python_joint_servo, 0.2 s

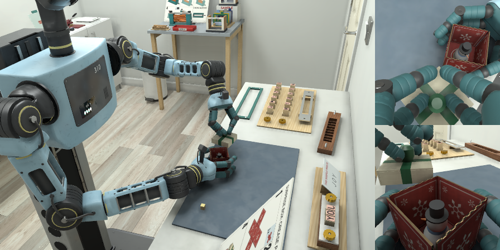R joints 6 2 -34 89 -109 34 -159, 463 142 837, 40 90 -18, 91 -41 0, 73, tips 19 -45 131, 19 44 132, -19 44 132, -19 -44 132. L joints 12 59 -15 119 78 -70 64, 461 213 901, 31 -51 -80, -85 -52 0, 1, tips 19 10 129, 19 -8 128, -19 -16 131, -19 16 131. Torso joints 672. Base. Camera 655 -696 1489, -29 81 -51, 95 31 -6
right.servo_j([0.098, 0.028, -0.601, 1.556, -1.894, 0.590, -2.781])
right.gripper.move(0.073)
right.move_thumb(0.019, -0.045, 0.131)
right.move_index(0.019, 0.044, 0.132)
right.move_middle(-0.019, 0.044, 0.132)
right.move_ring(-0.019, -0.044, 0.132)
left.servo_j([0.212, 1.029, -0.264, 2.081, 1.362, -1.227, 1.118])
left.gripper.move(0.001)
left.move_thumb(0.019, 0.010, 0.129)
left.move_index(0.019, -0.008, 0.128)
left.move_middle(-0.019, -0.016, 0.131)
left.move_ring(-0.019, 0.016, 0.131)
torso.move(0.672)
base.move(0.000, 0.000, 0.000)

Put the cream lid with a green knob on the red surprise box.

right.servo_j([0.098, 0.028, -0.600, 1.555, -1.892, 0.590, -2.784])
right.gripper.move(0.071)
right.move_thumb(0.019, -0.044, 0.132)
right.move_index(0.019, 0.043, 0.132)
right.move_middle(-0.019, 0.039, 0.132)
right.move_ring(-0.019, -0.038, 0.132)
left.servo_j([0.309, 1.012, -0.280, 2.063, 1.435, -1.317, 1.059])
left.move_middle(-0.019, -0.007, 0.128)
left.move_ring(-0.019, 0.008, 0.128)
